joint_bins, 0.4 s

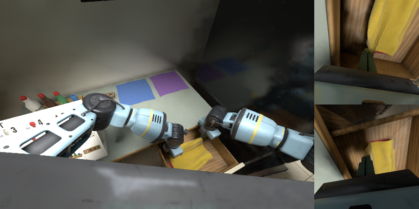R joints 70 42 -85 93 -117 74 -65, 444 -236 771, 0 -1 -100, -88 -48 0, 2. L joints 85 -1 -116 83 72 -63 31, 347 -52 746, -2 0 -100, -88 -47 2, 2. Torso joints 487. Base. Head 5 50. Camera 130 7 1406, 64 6 -77, 9 -100 0

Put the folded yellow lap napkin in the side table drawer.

122 143 127 143 124 121 131 0 127 120 124 131 126 128 141 0 128 128 128 128 128 128
